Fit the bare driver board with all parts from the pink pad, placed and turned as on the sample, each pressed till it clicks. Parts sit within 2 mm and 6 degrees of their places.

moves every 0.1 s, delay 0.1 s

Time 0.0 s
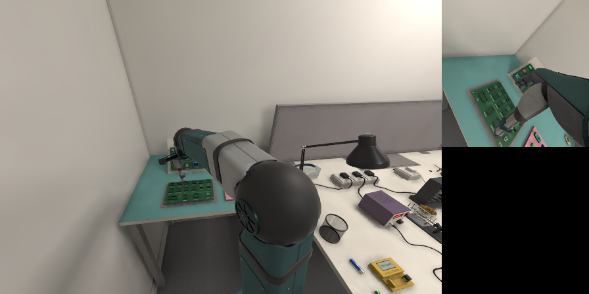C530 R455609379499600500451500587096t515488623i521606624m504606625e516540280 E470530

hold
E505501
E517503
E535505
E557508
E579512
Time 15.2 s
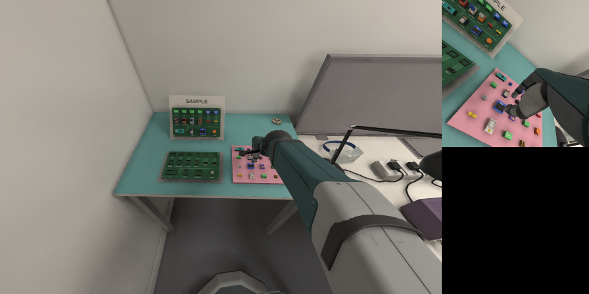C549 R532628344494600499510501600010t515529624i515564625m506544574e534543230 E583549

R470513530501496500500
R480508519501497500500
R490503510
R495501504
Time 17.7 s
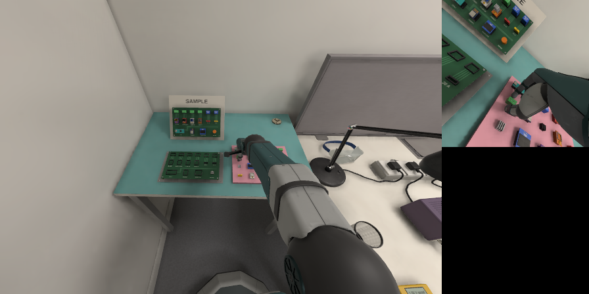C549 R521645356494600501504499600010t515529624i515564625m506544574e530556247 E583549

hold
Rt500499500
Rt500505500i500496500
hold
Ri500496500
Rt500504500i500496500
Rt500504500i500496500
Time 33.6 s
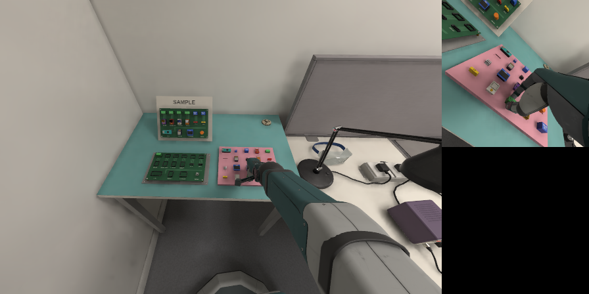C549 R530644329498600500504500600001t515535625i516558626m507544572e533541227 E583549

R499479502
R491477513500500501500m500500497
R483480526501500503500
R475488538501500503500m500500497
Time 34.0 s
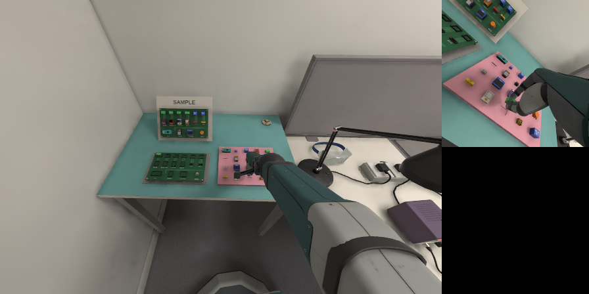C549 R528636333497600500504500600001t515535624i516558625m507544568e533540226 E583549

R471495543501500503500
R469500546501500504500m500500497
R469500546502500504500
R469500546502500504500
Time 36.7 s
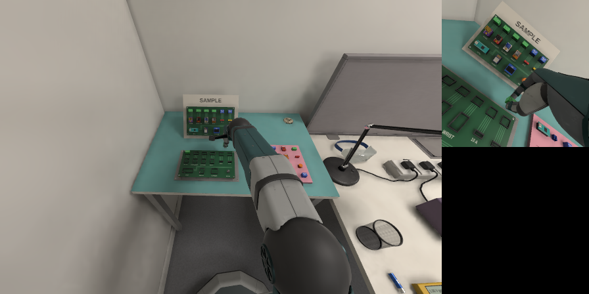C549 R506634367488599503503497600001t515535624i516558625m507544564e529561252 E583549

B439500500
B445500500
B454500500
B465500500
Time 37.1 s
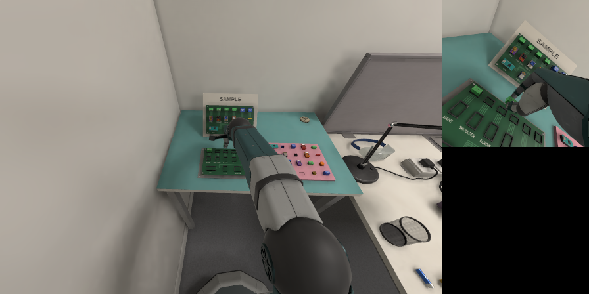C549 R506634367488599503503497600001t515535624i516558625m507544564e528561251 E583549

B477500501
B489500501
hold
hold
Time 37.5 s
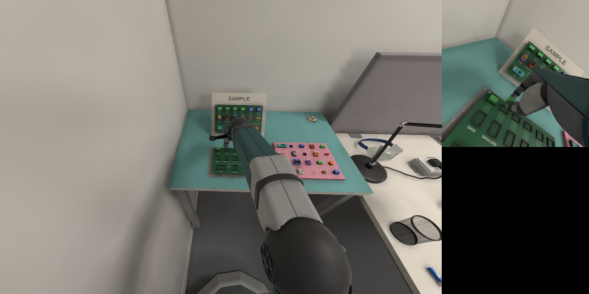C549 R506634367488599503503497600001t515535624i516558625m507544564e526561251 E583549

hold
hold
hold
hold
R502504499
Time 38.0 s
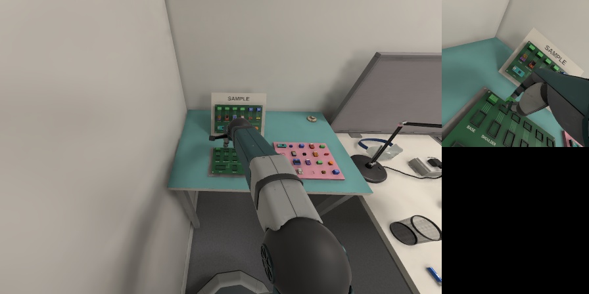C549 R506634367488599503503497600001t515535624i516558625m507544564e525561251 E583549

R504508498
R504511499
R502510499
R500507500
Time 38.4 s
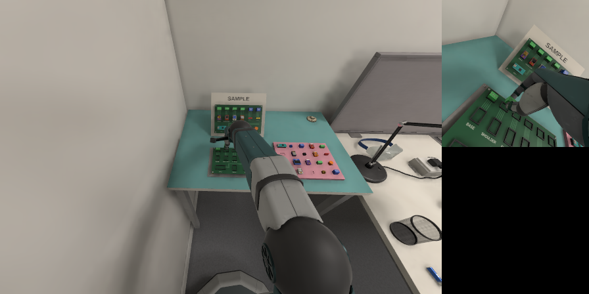C549 R507637367488599503504497600001t515535624i516558625m507544564e525561252 E583549

R500503500
R500501500
hold
hold
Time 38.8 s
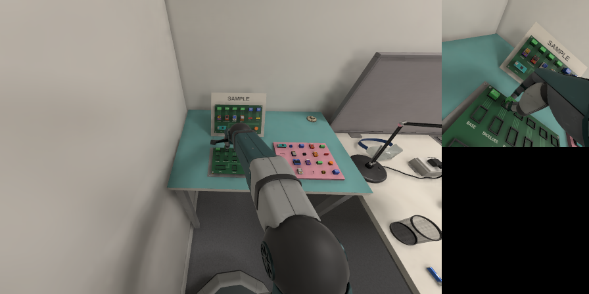C549 R507639367488599503504497600001t515535624i516558625m507544564e525562252 E583549

hold
hold
R500500499
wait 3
R500504499500499500500
R500507498501499499500
R500507499
R500504500
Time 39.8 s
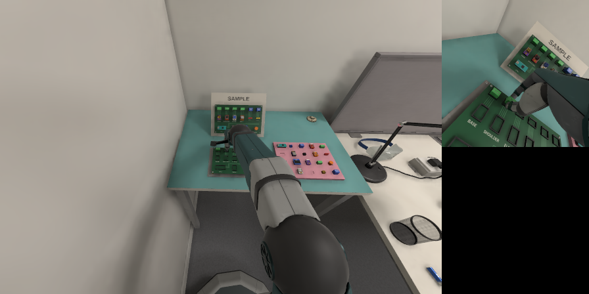C549 R507641366489599504503497600001t515535624i516558625m507544564e525562252 E583549

R500502500
hold
hold
Rt501504499i500495499
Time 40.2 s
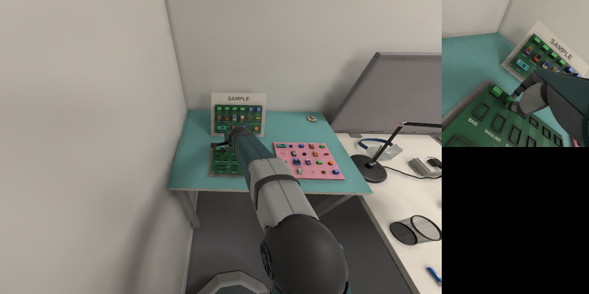C549 R507642366489599504502496600001t515535624i516558625m507544564e525562252 E583549

Rt500501500i500498500
Rt500499500i500501500
Rt500497500i500503500
Rt500495500i500505500
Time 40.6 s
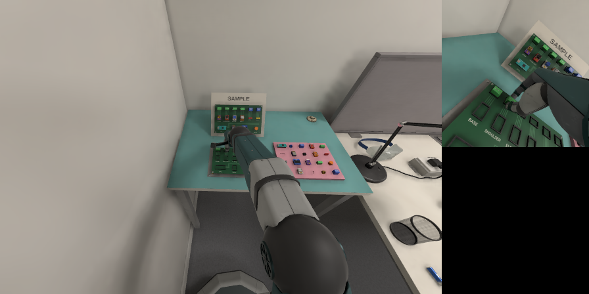C549 R507642366489599504503496600002t515534625i516559626m507544564e525562252 E583549

Ri500504500
Rm500499503
Rm500499505
Rm500500504
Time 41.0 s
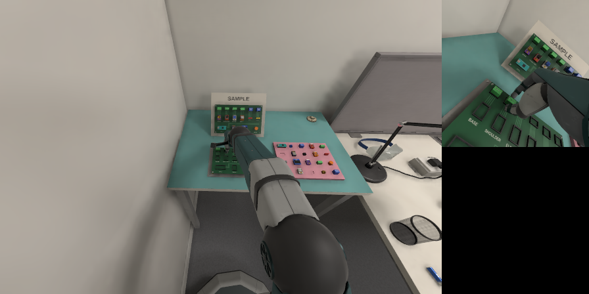C549 R507642366489599504502496600009t515530625i516564626m507544565e525562252 E583549

Rm500500502
Rm499500502
R500493499i499500500
R500487498m500500502
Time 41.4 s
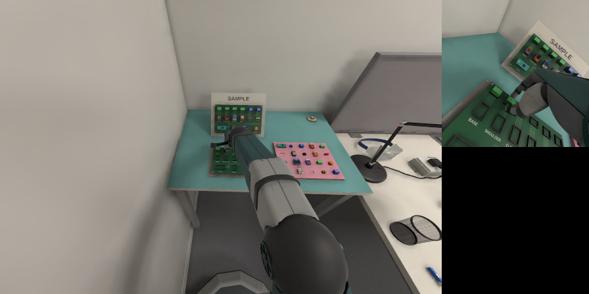C549 R507642366489599504502496600009t515530625i516564626m506543570e525562252 E583549

R499488492498501501500m500500502
R499494487496502501500m500500502
R499498490m500500502
R500500496m500500502
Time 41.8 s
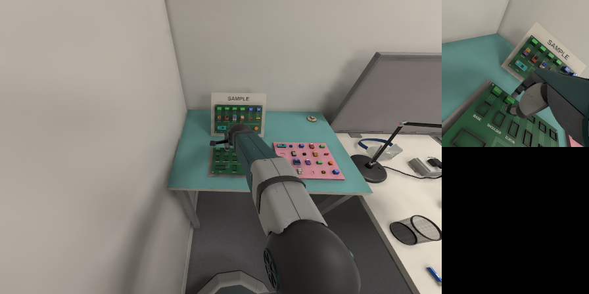C549 R507638362488599501504500600009t515530625i515564626m506543572e525559250 E583549

hold
Rm500501502
Rm500501501
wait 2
R500503499
R500506499
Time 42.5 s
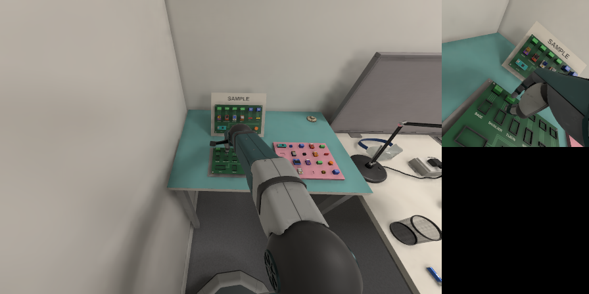C549 R507638362488599501504500600010t515530625i515564626m506544574e525559249 E583549

R499511498
R500516497
R500519497i500501500
R500520497
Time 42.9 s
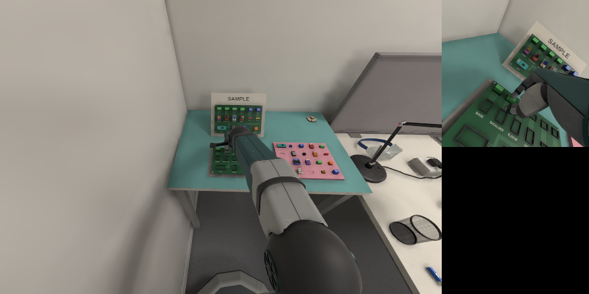C549 R507639363488599503504498600009t515530625i515564625m506544574e525559250 E583549

R500521497
R499518497
R499508498i500502501
R499497499
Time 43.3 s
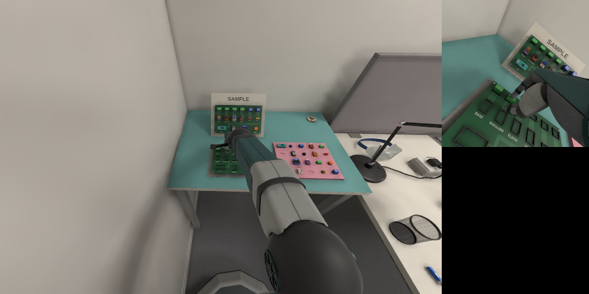C549 R507640363488599504504496600009t515530625i515563625m506544574e525559250 E583549

R499488500
R499481500
R500486499
Ri499499500
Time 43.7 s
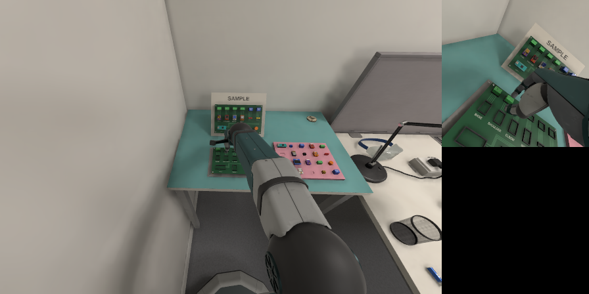C549 R507635362488599501504500600010t515530625i516565626m506544574e526558248 E583549

Ri500499500
hold
hold
B506500500
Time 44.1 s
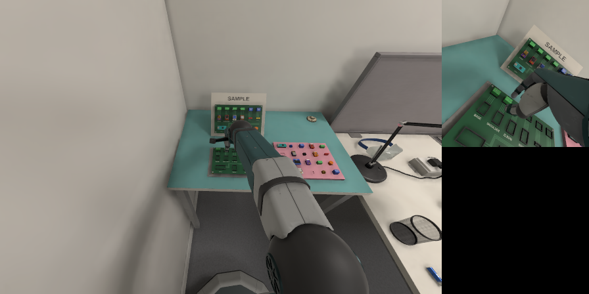C549 R507634362488599501504500600010t515530625i515564626m506544574e526558248 E583549

B517500500
B531500500
B542500500
B552500500
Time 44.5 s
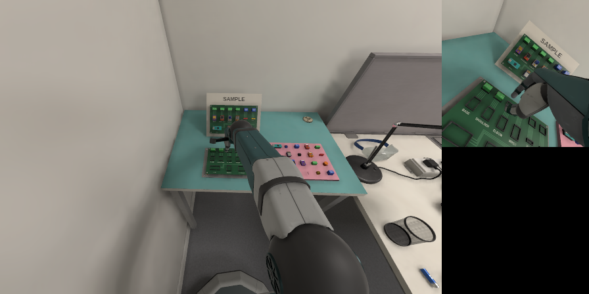C549 R507634362488599501504500600010t515530625i516564626m506544574e524558248 E583549

R500499500 B559500500
B564500501
B566500501
B566500501
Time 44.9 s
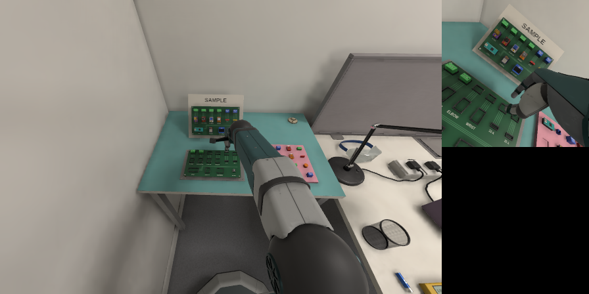C549 R507634362488599501504500600010t515530625i516564626m506544574e522558248 E583549

B563500500
B557500500
B549500500
B538500500
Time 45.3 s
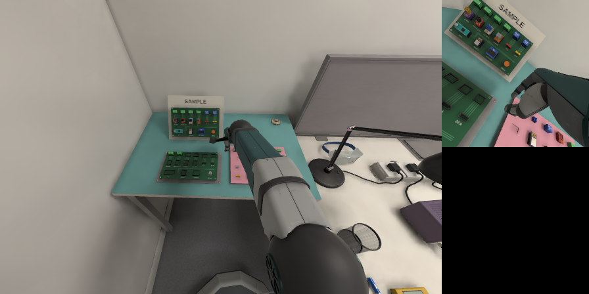C549 R507634362488599501504500600010t515530625i516564626m506544574e523558248 E583549

B527500500
B514500500
hold
hold
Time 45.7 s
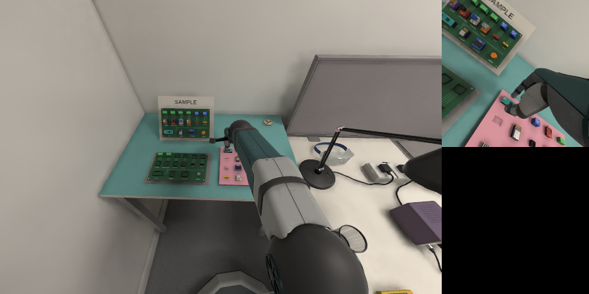C549 R506634362488599501504500600010t515530625i516564626m506544574e525558248 E583549

hold
hold
hold
R502500498
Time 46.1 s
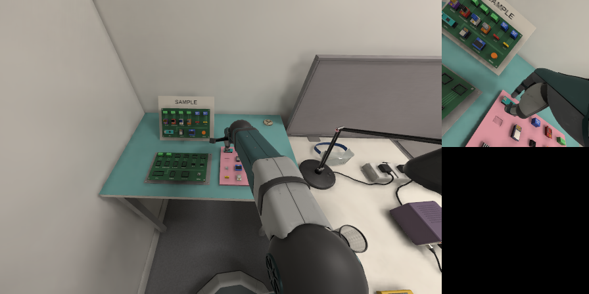C549 R507634362488599501504500600010t515530625i516564626m506544574e525558248 E583549

R516500491500500498500t500499500i499501500
R531499483500500496500
R538498478500500496500i500501500
R539499478500500495500
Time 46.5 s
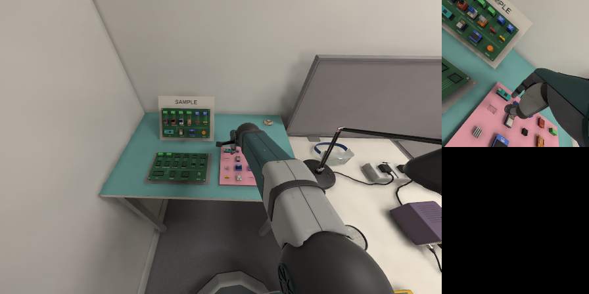C549 R515634357491600501504500600011t515529625i515565626m506544574e528554245 E583549

R539500478500500495500
R540500478500500495500
R540500478499501495500
R540501479499501495500
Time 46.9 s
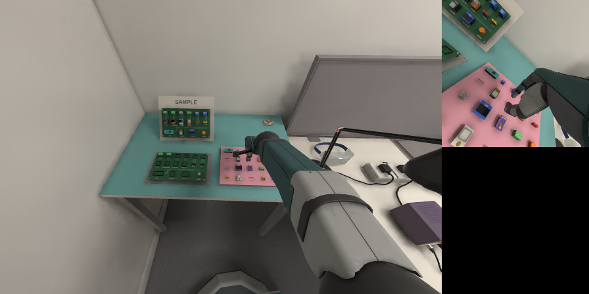C549 R531634348498600501504499600011t515529625i515565626m506544574e533548238 E583549

R537506481499500495500
R531512483499500495500
R519513490
R508511496
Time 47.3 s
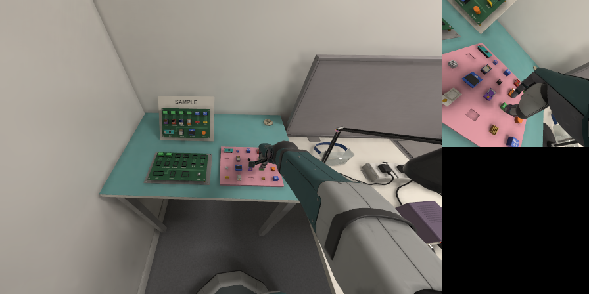C549 R545637340504600500504500600011t515529625i515565626m506544574e537545233 E583549

R502508499
R501504500
hold
hold
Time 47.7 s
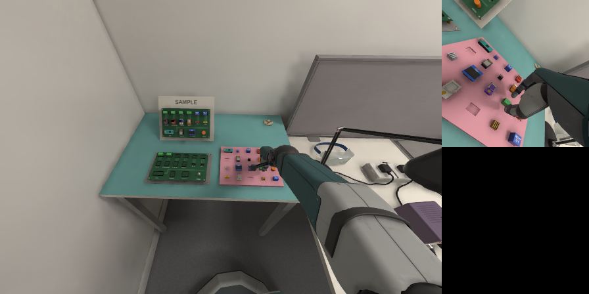C549 R546640340505600500504500600011t515529625i515565626m506544574e538545233 E583549

hold
R500508501
R501515502
R501514502
R500507501
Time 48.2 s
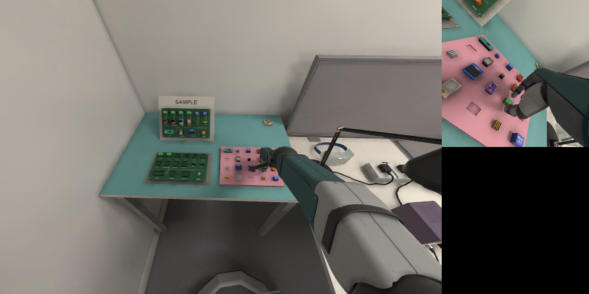C549 R546643340505600500505500600011t515529625i515565626m506544574e538546235 E583549

hold
hold
Rt500506500i500495500
R500502499
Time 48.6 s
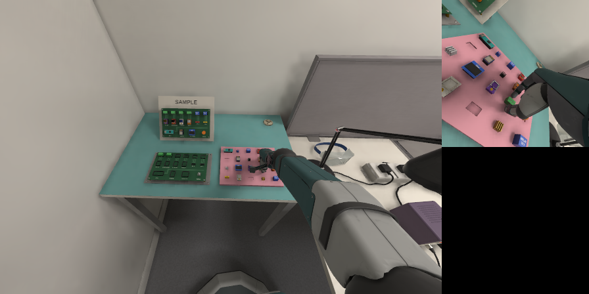C549 R546644341505600500505500600011t515529625i515565626m506544574e538547236 E583549

Rt500506500i500494500
Rt501506500i501493500
Rt501501500i501493500
Rt500500499i501493499
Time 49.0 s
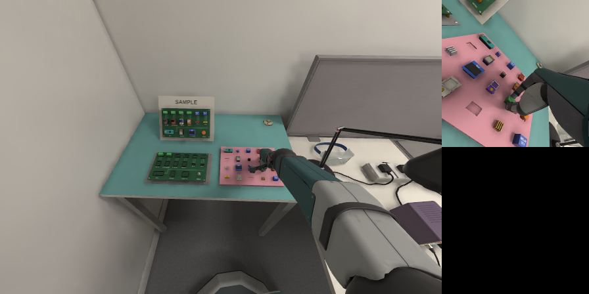C549 R546644341505600500505500600002t515534625i516559626m506544574e538547236 E583549

Rt500505498i501495498
Rt501511497i502492497m500500497
R500502499i501493497
R500499499m500500497
